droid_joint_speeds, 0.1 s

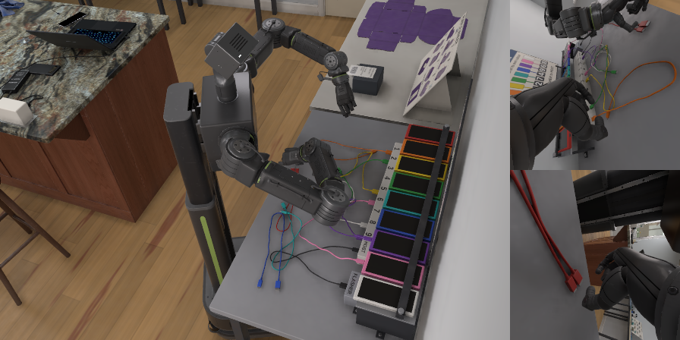R joints 67 29 -99 122 103 -52 -108, 240 50 31, 5 56 -83, -100 9 0, 15, tips 14 20 91, 14 59 91, 5 37 62, -8 34 55, -18 33 50. L joints 92 66 -98 113 113 -49 -70, 473 181 141, 34 -6 -94, 18 98 0, 15, tips 14 -20 91, 14 -59 92, 6 -37 62, -8 -34 56, -17 -33 50. Torso joints 741. Base. Camera 199 -1282 1370, -5 70 -71, 99 -4 -11

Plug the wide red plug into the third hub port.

[-0.13, -0.18, -0.04, -0.25, -0.01, -0.07, -0.20, 0.81, 0.000, 0.000, 0.000, 0.000, 0.000, 0.000, 0.000, 0.000, 0.000, 0.000, 0.000, 0.000, 0.000, 0.000, 0.000, 0.00, 0.00, 0.00, 0.01, -0.01, 0.00, 0.01, 0.81, 0.000, 0.000, 0.000, 0.000, 0.000, 0.000, 0.000, 0.000, 0.000, 0.000, 0.000, 0.000, 0.000, 0.000, 0.000, 0.000, 0.000, 0.000, 0.00]
